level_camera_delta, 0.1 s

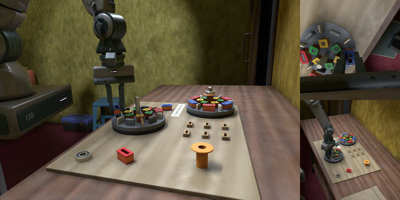R -106 170 601, -1 100 0, -98 -1 -21, 20. Camera 1042, -1 25 97, 100 5 0

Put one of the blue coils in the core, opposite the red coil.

R500507500500500500480
